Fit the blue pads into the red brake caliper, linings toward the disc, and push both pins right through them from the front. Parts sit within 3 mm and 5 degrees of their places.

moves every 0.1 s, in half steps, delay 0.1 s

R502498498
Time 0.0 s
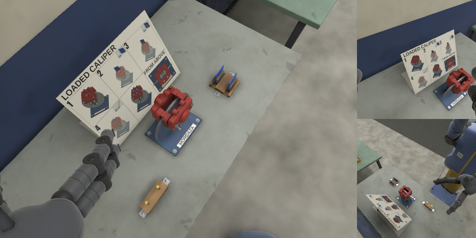C567 R452590269474559576595502531152t500408677i515590678m485590678e562484237

B495500500
B482500500
B467500500
R510490488 B455500500
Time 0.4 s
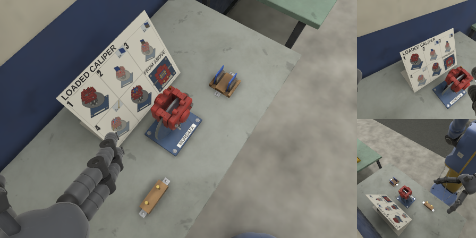C567 R455591267474560576595502531152t500408677i515590678m485590678e565484235

B449500501
B450500501
B459500500
B473500500
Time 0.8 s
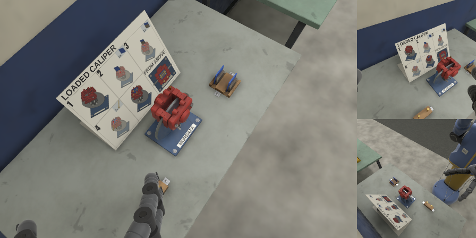C567 R472589250473559576595503531152t500408677i515590678m485590678e579483222

hold
hold
hold
hold
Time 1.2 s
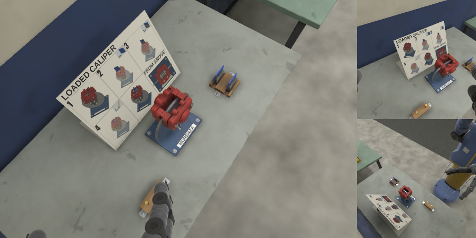C567 R473590249474560576595502531152t500408677i515590678m485590678e583484218

hold
hold
hold
hold
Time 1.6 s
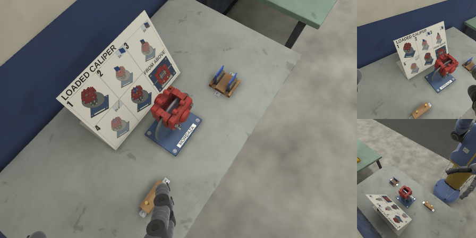C567 R474589248474559576595503531152t500408677i515590678m485590678e584484217

R510510516t500502500i500498500m500498500
R524520534496500502500t500511500i500489500m500489500
R536528552490500504500t500512500i500488500m500488500
R542534564484500504500t500510499i500489499m500489499e539498592
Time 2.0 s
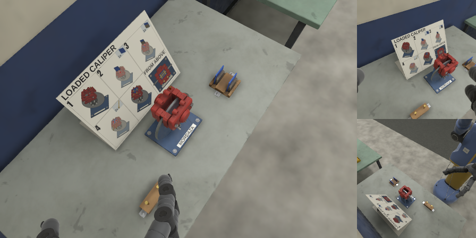C567 R476593253473561575595504531145t500415677i515583679m485583679e585484222

R544538570476498506500t500508499i500490499m500490499e559496602
R546538572470498508500t500507500i500489500m500489500e573502626
R544536568466500510500t500506500i500488500m500488500e581514647
R540536564462502512500t500506500i500488500m500488500e583528653
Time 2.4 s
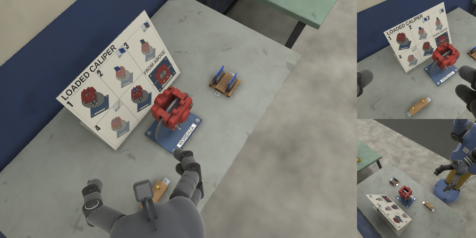C567 R485602269469571563594514530120t500426677i515569678m485569678e597483243

R538534562462502512500t500507500i500488500m500488500
R540534564464502512500t500508500i500488500m500488500
R542536566466504514500t500509500i500488500m500488500
R544540572468506514500t500509500i500488500m500488500e597564629
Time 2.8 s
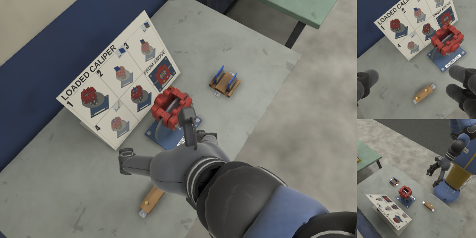C567 R494610283463583543593530522097t500435677i515554678m485554678e615490274

R546542576474510514500t500509500i500488500m500488500e595566611
R548548578480512512500t500509500i500488500m500488500e585566595
R548548578486514510500t500509500i500495500m500495500e573562580
R548548578492516508500t500511500i500495500m500495500e563574584
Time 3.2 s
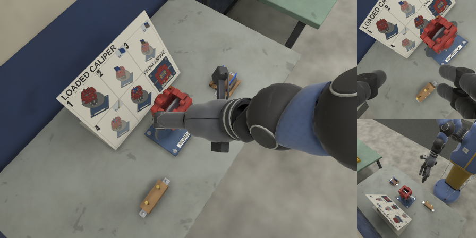C567 R503621300458585530591541509072t500446677i515540678m485540678e634503298

R550548578496516504500t500512500i500496500m500496500e555600598
R549550580498518502500t500512500e551622604
R549550582500520502500t500503499i500496499m500496499e547624592
R548550578502520502500t500513497i500488498m500488498e544592562
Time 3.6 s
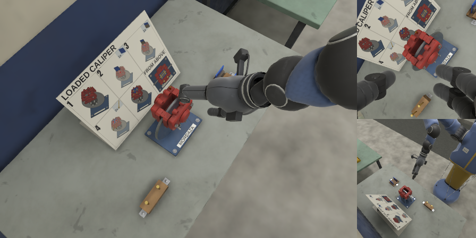C567 R514632317459585532589545496054t500459677i515536678m485536678e646522317

R548546576502518502500t500504499i500497499m500497499e544584550
R548544576500518500500t500513498i500492499m500492499e544580544
R548548578500520500500t500497501i500506501m500506501
R549550580498520498500
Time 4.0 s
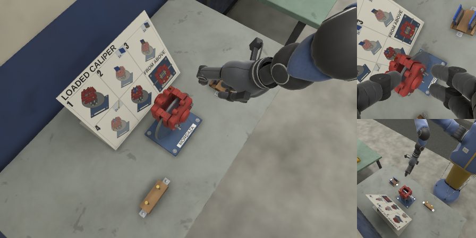C567 R524642335463585537588545484037t500469675i515529677m485529677e656541329

R547548580494520494500t500494502
R547548580490520488500e512532514
R544552576484518484500e498528512
R540560574476518482500e484528512
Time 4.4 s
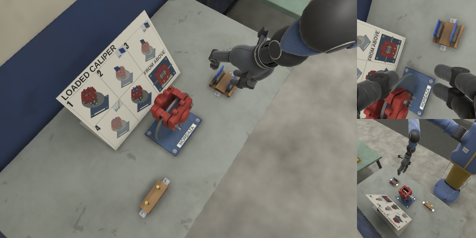C567 R534654353473589536587539469049t500463677i515535678m485535678e661550333

R538566572470520478500
R536572566468518476500
R532578560466516476500
R528586554466514478500
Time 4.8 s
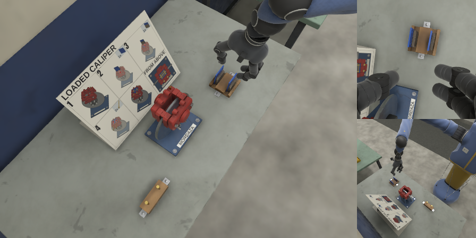C567 R543669368492598517586515451050t500463677i515535678m485535678e655555335

R524590546472512482500e422550514
R520586534480508486500
R514576524488504492500
R512564516494502496500
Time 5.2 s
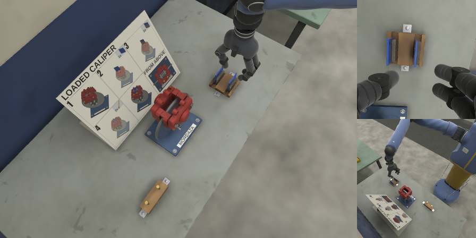C567 R548689377505600497582494444050t500463677i515535678m485535678e641565338

R508550508
R504530502
R502512500502500500500
hold
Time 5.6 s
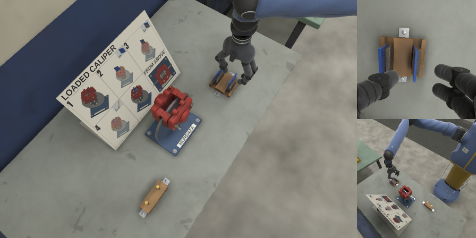C567 R549699379506600495582492443050t500463677i515535678m485535678e637572340

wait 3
R500496496
R500492494
hold
hold
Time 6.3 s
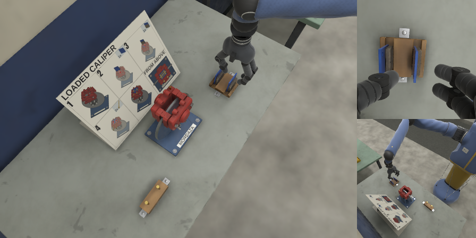C567 R549698379506600496582492443050t500463677i515535678m485535678e637572340

hold
R504518502t500507500i500494500m500494500
R508536506t500512500i500489500m500489500
R508542506t500512500i500489500m500489500
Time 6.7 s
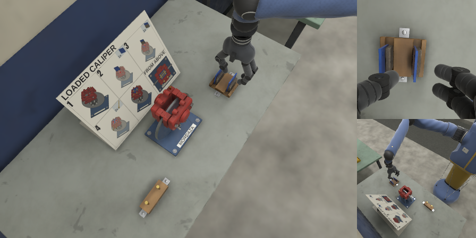C567 R549700379506600496582492443047t500464677i515534678m485534678e637573340

R504534504t500505500i500489500m500489500e498546510
R502518500t500505500i500496500m500496500e500538508
Rt500504500i500496500m500496500
Rt500508498i500496499m500496499
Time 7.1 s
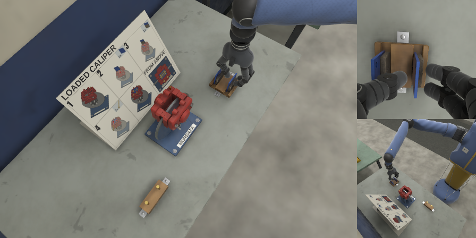C567 R550708380506600495582492443024t500475677i515522678m485522678e638580341

Rt500503500i500497500m500497500
Rt500504500i500496500m500496500
Rt500503501i500497501m500497501
Rt500504500i500496500m500496500
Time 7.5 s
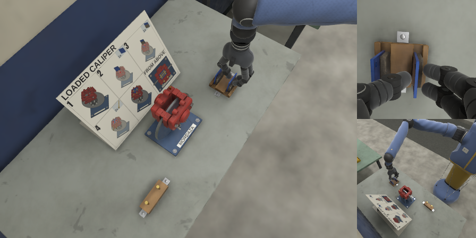C567 R550707380506600496582492443015t500481676i515518678m485518678e638580341

Rt500505500i500495500m500495500
R500496496t500505500i500495500m500495500
Rt500505500i500495500m500495500
Rt500505500i500495500m500495500
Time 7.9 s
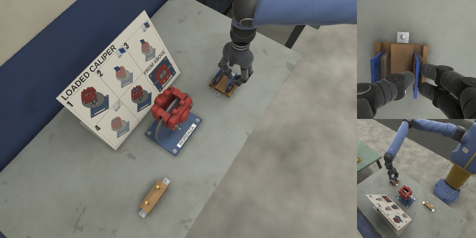C567 R550707380506600496582492443004t500487677i515513678m485513678e638580341

Rt500502499i500499499m500499499
Rt500513494i500491496m500491496
Rt500523487i500482491m500482491
Rt500530482i500476488m500477488
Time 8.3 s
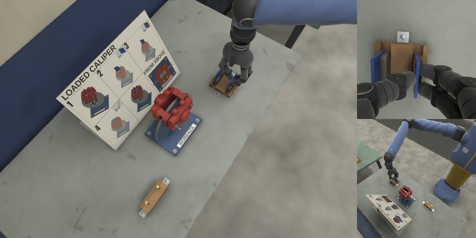C567 R550707380506600496582492443001t500489677i515512678m485512678e638580341

Rt500528483
Rm500477489
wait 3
R500468498
R500440496502502500500
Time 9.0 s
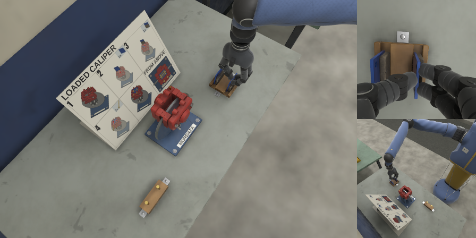C567 R550708380506600496582492443000t500490676i515511677m485511677e638580341

R500416494510512506500
R502410492520526512500
R500412490526538520500
R496426486528546524500e584486495
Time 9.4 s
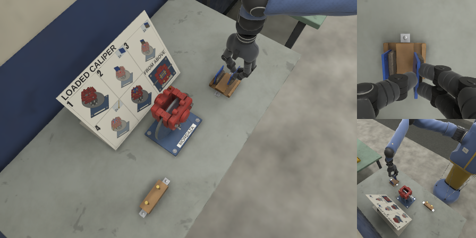C567 R550693380502600503577501436000t500490676i515511678m485511677e647573341

R492440484528550528500e576496496
R488448484526552532500e568502496
R488452482522552536500
R488452478518550538500
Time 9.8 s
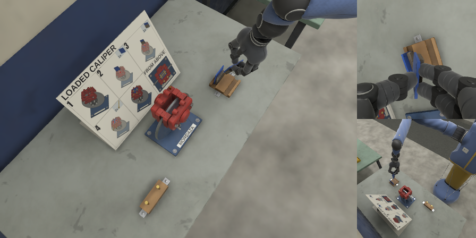C567 R548680378486596525546529416000t500490676i515511677m485511677e664571340

R484452476512552538500
R480452474506552538500
R474454472498552538500
R472454470492552538500e504502500
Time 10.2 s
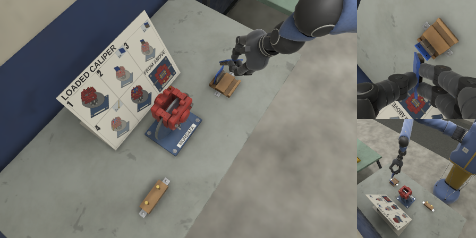C567 R545670374474587542502544410000t500490676i515511677m485511677e673573339

R468458470486552536500e492494500
R466460468480554534500e484490500
R464462466478554532500
R464464464478552532500
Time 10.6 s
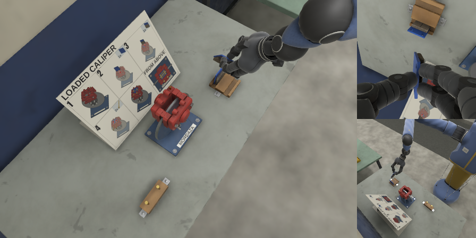C567 R538662369468583545457530415000t500490676i515511677m485511677e671571339

R462468462476552532500
R464470462474552532500
R462470462474552530500e468490500
R460472462472552526500
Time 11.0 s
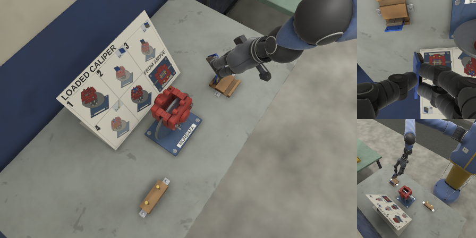C567 R530655361466583543423502436000t500490676i515511677m485511677e665570340

R458472464468552520500
R458476464464552516500e446486498
R460478464462552510500e440464490
R460480464462552504500e432446482
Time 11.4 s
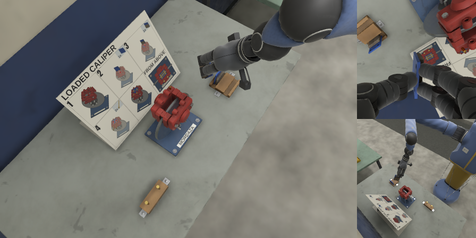C567 R521651354468587537407478472000t500490676i515511677m485511677e654566339

R458482464462552500500e422426470
R458486464462554496500e416434469
R456486462464554492500e406442465
R452490458466554488500e396462467
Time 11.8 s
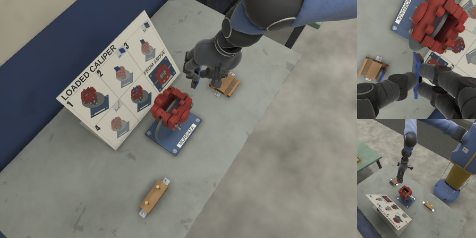C567 R513648346479595521405475517000t500490676i515511677m485511677e638552333

R444492452474548488500e392468465
R440498448480538488500e396480465
R448500452488522492500e418494475
R462502462496510496500e448508486
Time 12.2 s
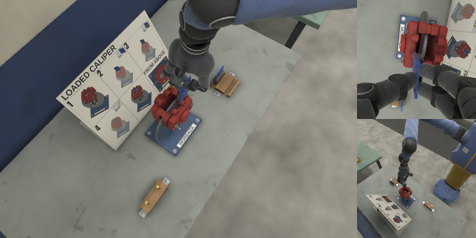C567 R502648337492599506416490553000t500490676i515511677m485511677e616543325

R482498480e474508496
Re490506500
hold
hold
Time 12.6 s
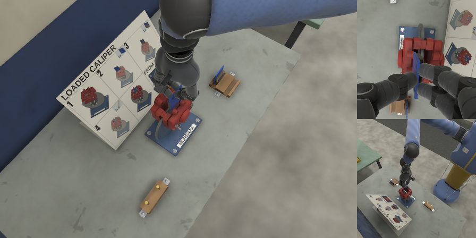C567 R497648332494600505418493557000t500490676i515511677m485511677e610543323

hold
hold
R496504496504500502500
R494510496508500504500
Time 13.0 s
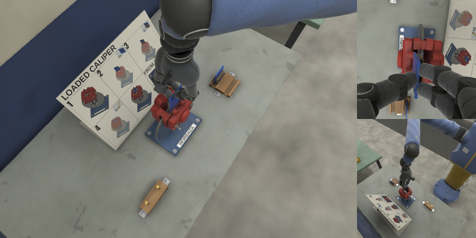C567 R496649332494600505418492557000t500490676i515511677m485511677e610544323

R496520498
R498522498
R500524496
R502518496
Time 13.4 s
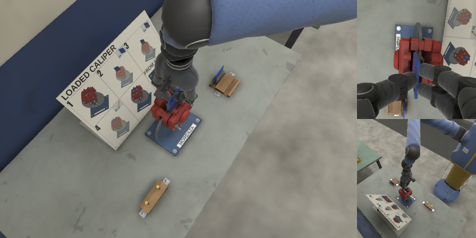C567 R496653332493599508418489556000t500490676i515511677m485511677e609546324

R504512494
R506506492
R504506492e500504502
R502508496
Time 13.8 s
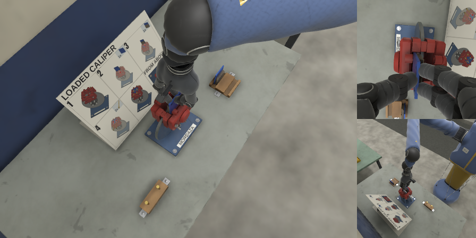C567 R496657332492599508418489556000t500490676i515511677m485511677e610548325

R500514498
R498524498
R498530498
R498532498t500527485i500476488
